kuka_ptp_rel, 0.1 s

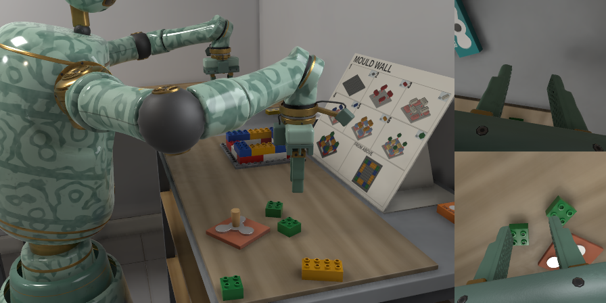R joints 124 79 -102 109 133 -115 92, 468 -423 97, 0 1 -100, -41 -91 -1, 41. L joints 106 49 -80 91 134 -124 -12, 575 284 112, 0 -1 -100, 99 -14 1, 41. Torso joints 186. Base. Camera 63 -1149 459, 32 88 -34, 93 -35 -3

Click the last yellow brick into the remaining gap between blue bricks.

R: PTP_REL {A1 -0.22, A2 2.27, A3 0.64, A4 -1.97, A5 0.00, A6 -1.34, A7 -2.59}
